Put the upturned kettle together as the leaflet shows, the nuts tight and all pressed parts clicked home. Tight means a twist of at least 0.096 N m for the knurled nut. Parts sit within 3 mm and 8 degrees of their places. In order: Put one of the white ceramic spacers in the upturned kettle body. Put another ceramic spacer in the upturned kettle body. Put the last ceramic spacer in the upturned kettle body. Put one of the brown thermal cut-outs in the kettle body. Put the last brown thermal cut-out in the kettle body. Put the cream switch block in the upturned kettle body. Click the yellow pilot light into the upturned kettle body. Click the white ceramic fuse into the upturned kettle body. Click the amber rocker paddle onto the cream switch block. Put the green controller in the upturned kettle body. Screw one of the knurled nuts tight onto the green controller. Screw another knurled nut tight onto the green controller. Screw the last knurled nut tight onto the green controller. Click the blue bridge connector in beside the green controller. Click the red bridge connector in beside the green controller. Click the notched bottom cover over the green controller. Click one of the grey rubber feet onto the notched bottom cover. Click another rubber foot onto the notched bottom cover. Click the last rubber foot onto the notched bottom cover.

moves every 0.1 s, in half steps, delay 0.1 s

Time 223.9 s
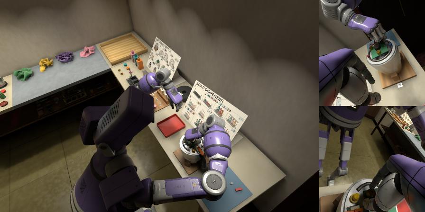C548 R520740389500600500402500521012t515529624i515569626m507544574r490541566e530694317 L500724443500600500438500578010t515471624i516435625m507457574r490459565e429718467

R468500504
R472500472i500499500
R496500462i500501500
R522502470t504504500
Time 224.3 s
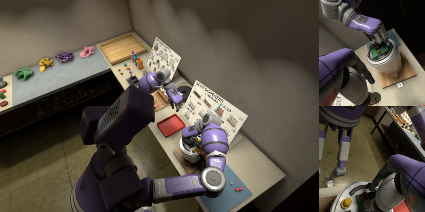C548 R516740391501600500402501522012t511526625i515563625m507544574r490541566e530693317 L500724443500600500438500578010t515471624i516435625m507457574r490459565e428718467

R532502496t504505500
R526500526t501502500
R504500540
R482500530t500499500i500494499e498494520
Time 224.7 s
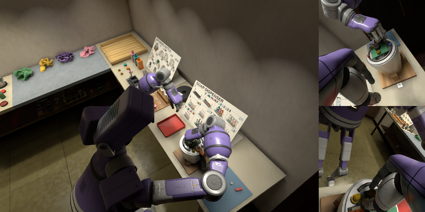C548 R520740389500600500402500521011t515530625i515569626m507544574r490541566e530694317 L500724443500600500438500578010t515471624i516435625m507457574r490459565e428718467

R468500504e500492494
R472498474i500499500
R496500462t499501500
R522500470
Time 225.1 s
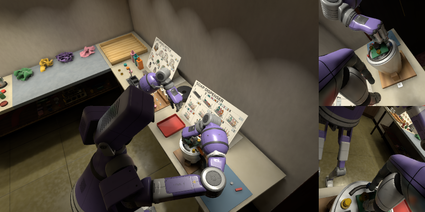C548 R516740391501600500402501522013t512526625i515563625m507544574r490541566e530693318 L500724443500600500438500578010t515471624i516435625m507457574r490459565e428718467

R532500496t504506499
R526500526t502502500
R504502538t501500500
R482502530t500499500
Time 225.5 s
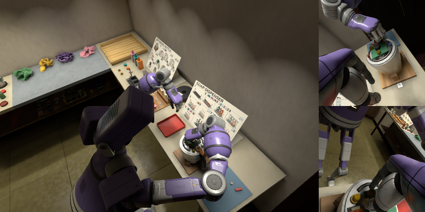C548 R520740389500600500402500521011t515530624i515569626m507544574r490541566e530694317 L500724443500600500438500578010t515471624i516435625m507457574r490459565e428718467

R470500504i500496499
R474498474i500499500e502494468
R494498462t499501500
R520500470i500501500
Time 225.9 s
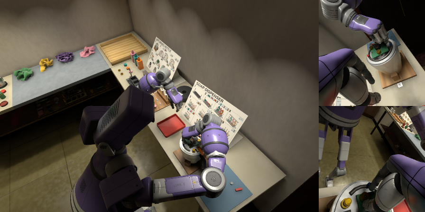C548 R516740391501600500402501522012t512526625i515563625m507544574r490541566e530693318 L500724443500600500438500578010t515471624i516435625m507457574r490459565e428718467

R532500496t503505499
R526500528t501502500
R504502540t501500500
R480502530t500499500i500494499
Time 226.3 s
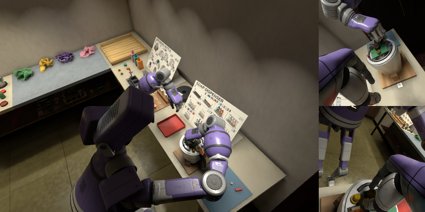C548 R520740389500600500402500521011t515530624i515569626m507544574r490541566e530694317 L500724443500600500438500578010t515471624i516435625m507457574r490459565e428718467

R470500502
R474498472i499499500
R496500462t499501500e502494460
R522502472t503505500i500501500
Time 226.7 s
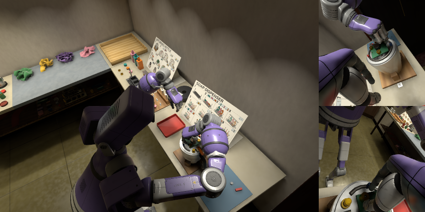C548 R516740391501600500402501522013t512525625i515563625m507544574r490541566e530694317 L500724443500600500438500578010t515471624i516435625m507457574r490459565e428718467

R532500496t503506499
R524500528t501502500
R504500538
R482500530t500499500i500494499
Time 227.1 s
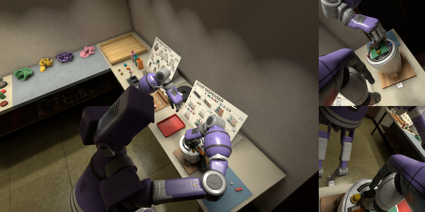C548 R520740389500600500402500521011t515531624i515569626m507544574r490541566e530693317 L500724443500600500438500578010t515471624i516435625m507457574r490459565e429718467

R468500502
R472500474i500499500
R492502470
R510506488
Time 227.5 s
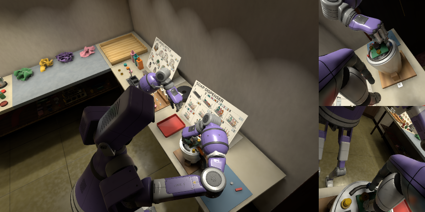C548 R516740391501600500402501522013t511526625i515563625m507544574r490541566e530694317 L500724443500600500438500578010t515471624i516435625m507457574r490459565e429718467

R516506506500474502500t504506499e498496534
R510502508500428500500e493492576
R504500504500420500500t501501500e491494578
R500500502498452500500t500499500
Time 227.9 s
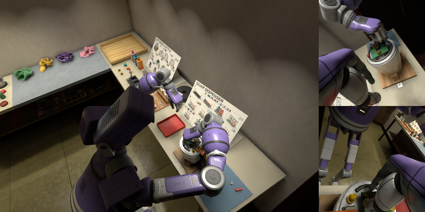C548 R518741390500600500400500499008t515530624i515564625m507544574r490541566e529693323 L500724443500600500438500578010t515471624i516435625m507457574r490459565e428718467

hold
hold
hold
Rt499504500i500495500
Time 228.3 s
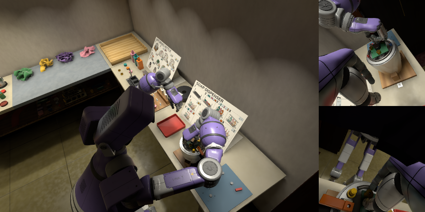C548 R518741390500600500402500478009t515529624i515564625m507544574r490541566e528693329 L500724443500600500438500578010t515471624i516435625m507457574r490459565e429718467

hold
Rt500504500i501494500
Rt501500500i500497499
Rt501508497i502489496m500500499r500500499
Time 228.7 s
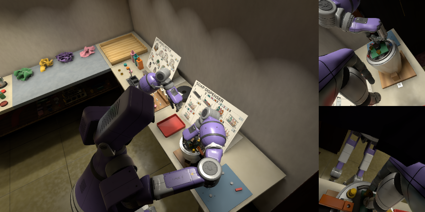C548 R518741390500600500402500479005t515532624i515561626m507544574r490541566e528693329 L500724443500600500438500578010t515471624i516435625m507457574r490459565e429718467

Rt502517494i503481493m500500497r500500497
Rt502522492i504477491
Rm500500497r500500497
R502500498500512500500i504478491m500500497r500500497
R502500498500534500500m500500497
R502500498502552500500m500500497r500500497
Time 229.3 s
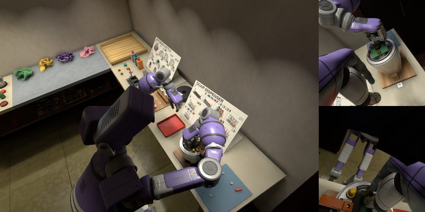C548 R518741390500600500402500481003t515533624i516560625m507544570r490541562e528693328 L500724443500600500438500578010t515471624i516435625m507457574r490459565e429718467

R500500498502560500500
R500500498500560500500m500500497r500501497e504496444
R502500500500560500500
R502500500500546500500t508520493m500500497r500501498
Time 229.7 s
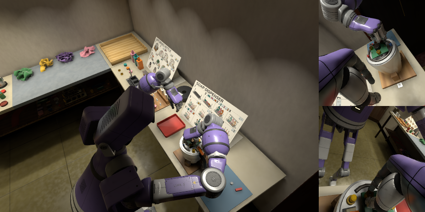C548 R518741390500600500402500520003t511534623i516559625m507544567r490541558e530694317 L500724443500600500438500578010t515471624i516435625m507457574r490459565e429718467

R502500500502524500500
Rm500501498r500501499
Rt510521492
hold
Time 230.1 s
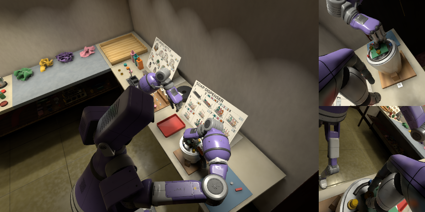C548 R518741390500600500408500540003t511534623i517559625m507545564r490542556e530694312 L500724443500600500438500578010t515471624i516435625m507457574r490459565e428718467

R502500500500512500500
R502500500500530500500
R500500500500534500500
Rt511521492
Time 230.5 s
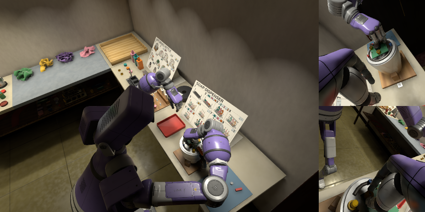C548 R518741390500600500412500548003t511534623i517559625m507545563r490543556e530694309 L500724443500600500438500578010t515471624i516435625m507457574r490459565e428718467

hold
hold
R502500500500520500500e498490480
R502500500500538500500t512521492i503480491
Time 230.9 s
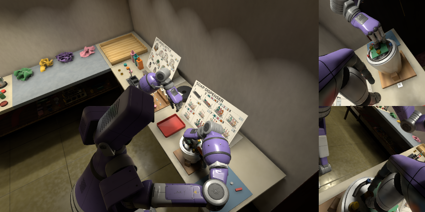C548 R518741390500600500416500555003t511534623i517559625m507545563r490543556e530694307 L500724443500600500438500578010t515471624i516435625m507457574r490459565e428718467

R500498500500530500500
hold
Rt513521492i501480491
hold
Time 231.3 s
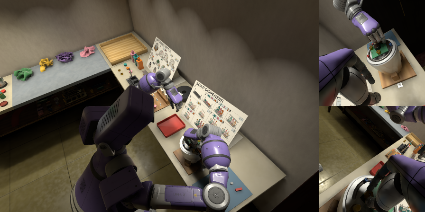C548 R518741390500600500427500568003t511534623i519558625m507545563r490543556e529692303 L500724443500600500438500578010t515471624i516435625m507457574r490459565e428718467

hold
Rt514522492i502480492
R502500500500512500500
R502500500500532500500
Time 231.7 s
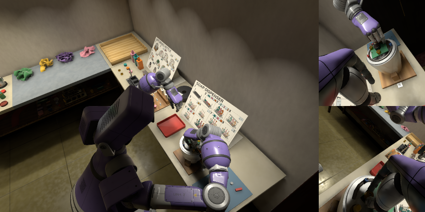C548 R518741390500600500427500568004t512533624i516559625m507545563r490543556e529692303 L500724443500600500438500578010t515471624i516435625m507457574r490459565e428718467

R500500500500534500500i503481492
R500500500502520500500
R498500498500506500500
hold
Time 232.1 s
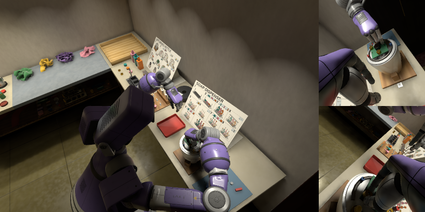C548 R518741390500600500440500580003t516534624i516559625m507545563r490543556e529692300 L500724443500600500438500578010t515471624i516435625m507457574r490459565e428718467

hold
R492492496t504511497i501490497
R492482496t500501500i500499500
R492476496t500499500i500501500
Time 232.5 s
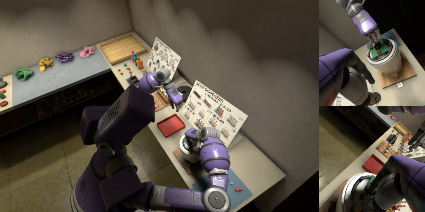C548 R519740390500600500441500581003t517534624i516559625m507545563r490543556e529691299 L500724443500600500438500578010t515471624i516435625m507457574r490459565e428718467

R494476498t501498500i500501500
Rt499495500i499505500m500500502r500499503
Rm500498506r500498506
R500500500t498498500m500499504r500498506
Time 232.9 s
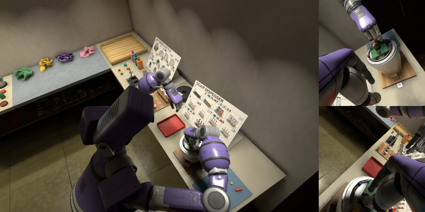C548 R518736390500600500441500580006t517532624i516561625m507545563r490542557e529690299 L500724443500600500438500578010t515471624i516435625m507457574r490459565e428718467

Ri500502500m499499507r500499506
hold
Rm499500505r500500503
R502500500500496500500m500500502
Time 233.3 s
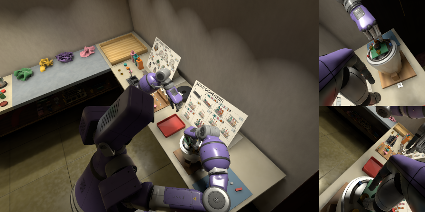C548 R518736390500600500441500580009t515530624i515564625m506543571r490540564e529690299 L500724443500600500438500578010t515471624i516435625m507457574r490459565e428718467

R500500500500488500500m500500502e502496508
R500500500500466500500
R502500502500432500500
R502500502500410500500e507510582
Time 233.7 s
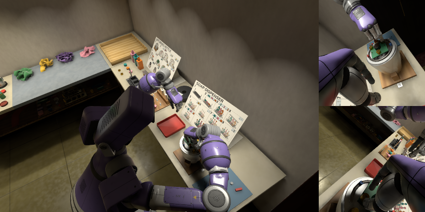C548 R518736390500600500432500573009t515530624i515564625m506543574r490540566e529690302 L500724443500600500438500578010t515471624i516435625m507457574r490459565e429719467

R500502502500400500500
R500500500498398500500
R498500500498398500500e491496598
R498500502500422500500
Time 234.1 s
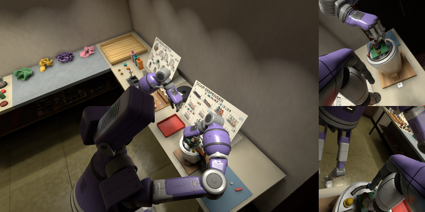C548 R518736390500600500401500514009t515530624i515564625m506543574r490540566e530692319 L500724443500600500438500578010t515471624i516435625m507457574r490459565e429718467

R500500502500460498500
hold
hold
hold
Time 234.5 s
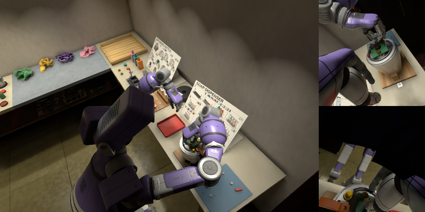C548 R518736390500600501402500478009t515530624i515564625m506543574r490540566e528691328 L500724443500600500438500578010t515471624i516435625m507457574r490459565e429718467

R500500500
R500502500
R500510498
R500520498
R500524500
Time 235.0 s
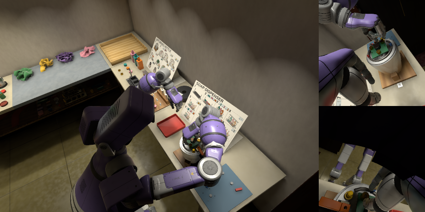C548 R518737390500600500402500478009t515530624i515564625m506543574r490540566e528692328 L500724443500600500438500578010t515471624i516435625m507457574r490459565e429718467

R500518500
R500510500
hold
R500500500
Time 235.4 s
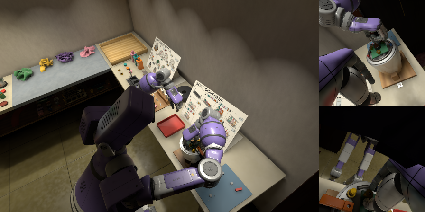C548 R518741390500600500402500478009t515530624i515564625m506543574r490540566e528694328 L500724443500600500438500578010t515471624i516435625m507457574r490459565e429718467

hold
Rt500502500i500498500
R500500500498500500500t500504500i500496500
R500500500498504500500
R500500500500524500500t500503500i500496500
R500500500500546500500i500496499e506498460
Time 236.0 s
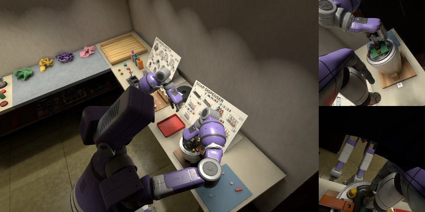C548 R518741390500600499402500481005t515532624i515562626m506543574r490540566e528694328 L500724443500600500438500578010t515471624i516435625m507457574r490459565e429718467

R500500498500556502500t501511496i502488496m500500498r500500498
R500500498502556502500t502519493i503481492m500500497r500500497
R500500500502558500500t504522491i504479491m500500497
R500498500500554500500t506522492m500500497r500500497e502496450
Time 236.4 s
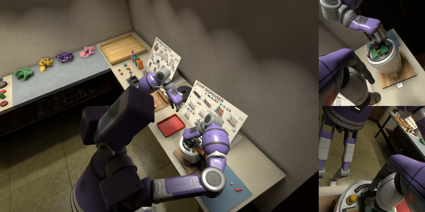C548 R518741390500600500402500520003t512534624i516560625m506544572r490540564e530694319 L500724443500600499438500578010t515471624i516435625m507457574r490459565e428718467

R500498498500534500500m500500497r500500497
Rm500500497
Rt509521492m500500497r500500497
hold
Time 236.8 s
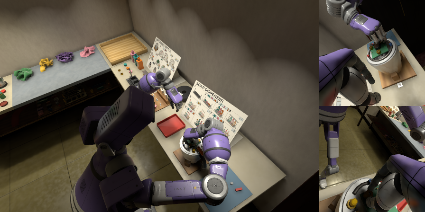C548 R518741390500600500408500540002t511535623i518559625m506544568r490540560e530694312 L500724443500600500438500578010t515471624i516435625m507457574r490459565e429718467

R498498496500502500500t510521492m500500497r500501497
R498498496500520500500
R498500498500534500500t511521492m500500497
R498498496500526500500i501481492m500501498r500501499
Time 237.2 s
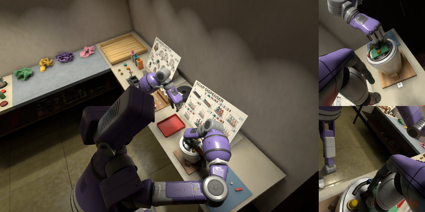C548 R518741390500600500413500549002t511534623i518559625m506544565r490541557e530694310 L500724443500600500438500578010t515471624i516435625m507457574r490459565e429718467

hold
R498500500500502500500
Ri503481493m500501499r499501499
R500500500500504500500
R500500500500520500500
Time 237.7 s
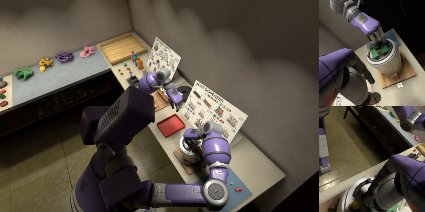C548 R518741390500600500417500555003t515534624i516559625m506545563r490542556e530694307 L500724443500600500438500578010t515471624i516435625m507457574r490459565e429718467

R500500500500534500500e496490468
R500500500500526500500
hold
hold
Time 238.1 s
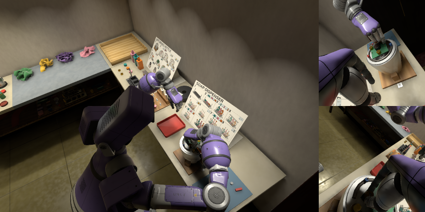C548 R518741390500600500427500568003t513534624i516560625m506545562r489543556e529692303 L500724443500600500438500578010t515471624i516435625m507457574r490459565e428718467

hold
R500500500502502500500t507517494i502486495
Rt503506499i501495499
Rt500499500i500501500
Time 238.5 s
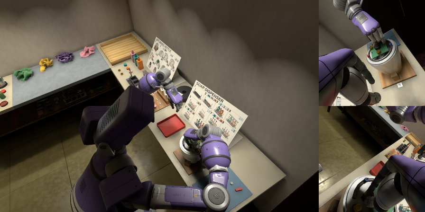C548 R518741390500600500427500569004t513534624i516560625m506545562r489543556e529692303 L500724443500600500438500578010t515471624i516435625m507457574r490459565e428718467

Rt500499500i500501500
Rt501498500i500502500
R500500500t501498500i500502500
Rt501498500i500503500
Ri499502500
R500496500t501498500m500498504r500498504
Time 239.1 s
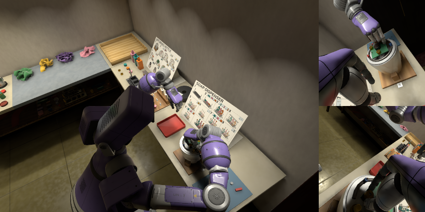C548 R518741390500600500428500569009t513530624i516564625m506545562r489543556e529692303 L500724443500600500438500578010t515471624i516435625m507457574r490459565e428718467

R504482494m500497505r500499505
R510466482498498500500i500501500m500499505r500500506
R524462456498496500500m500500504r501499506
R539474430500494500500t501500500
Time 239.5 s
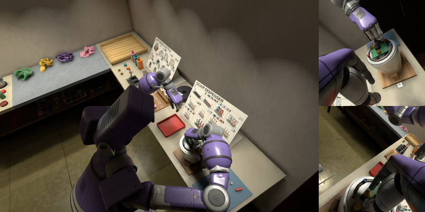C548 R519736387500600500427500568011t514528624i515565625m506543567r489542561e529691302 L500724443500600500438500578010t515471624i516435625m507457574r490459565e428718467

R547504416500494500500m500502504r501498503e487504438
R547536416500494502500m500501504e485512442
R545552418500494502500r500500501
R547558416498494500500
